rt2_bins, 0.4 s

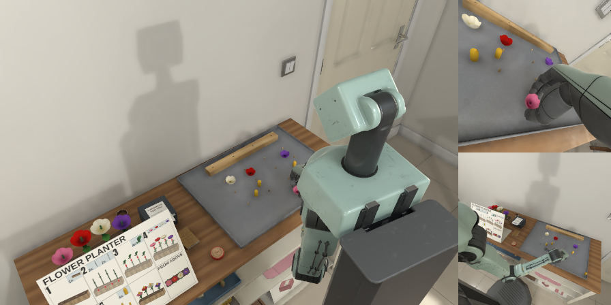R 516 -259 31, -1 -1 -100, 97 -24 -1, 38, tips 20 27 149, 31 84 150, 8 84 150, -13 49 77. Base. Camera -337 438 1215, 68 -30 -67, -41 -91 -1

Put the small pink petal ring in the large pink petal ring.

0 128 128 132 128 128 128 206 128 128 129 128 128 128 128 127 129 128 129 127 128 128 128
